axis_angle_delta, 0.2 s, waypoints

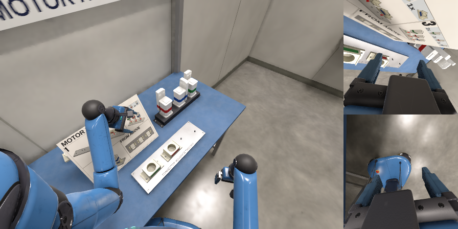R 369 -204 69, 0 0 -100, 0 -100 0, 94. L 510 291 238, 46 -28 -84, 88 -1 48, 82. Base. Camera 106 15 835, 63 12 -77, 19 -98 0

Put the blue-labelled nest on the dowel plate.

right position: 0.0 0.0 0.1; rotation: -0.81 0.16 -0.57 0.2
left position: -0.3 12.2 8.0; rotation: -0.49 -0.46 0.74 19.9
base: 0.0 0.0 0.0
